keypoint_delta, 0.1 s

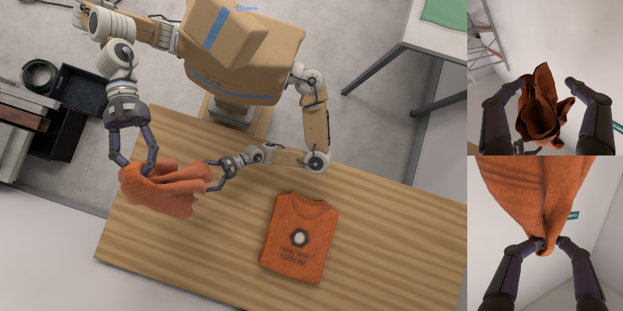R -191 516 21, 21 0 -98, 98 0 21, 2, tips 0 -4 146, 0 14 147. L -120 1009 5, -88 -18 -44, 45 0 -89, 69, tips 0 42 146, 0 -44 147. Base. Camera 1216, 0 99 10, 100 0 0

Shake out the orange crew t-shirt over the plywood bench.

R499500500505500501496500499t500530479i500454468 L480493491494501509504501489t500496500i500509499 B500500500
